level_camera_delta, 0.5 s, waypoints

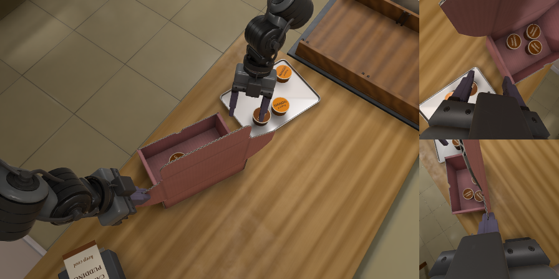R -126 732 195, 43 87 23, 47 0 -88, 2. L 112 805 434, -10 91 -41, -98 -3 17, 65. Base. Camera 1721, 2 91 41, 100 -2 0

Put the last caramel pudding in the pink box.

R500500500500500500503 L555535544502520496500 B500500500
